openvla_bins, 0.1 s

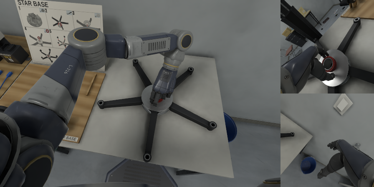R 488 -111 369, 1 53 85, 16 -84 52, 96, tips 15 -12 123, 21 106 124, 4 106 125, -13 107 122, -28 104 102. L 76 6 601, 0 53 85, 41 -77 48, 66, tips 15 -6 124, 24 -87 125, 6 -87 125, -10 -41 62, -21 -40 56. Base. Head 9 58. Camera 570, 0 -53 -85

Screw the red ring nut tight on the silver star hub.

128 128 128 128 128 128 255 128 128 128 128 128 128 128 128 128 128 128 128 128 128 128 128 128 128 128 107 95 171 128 128 128 128 128 128 128 128 128 128 128 129 128 128 128 128 128 128 128 128
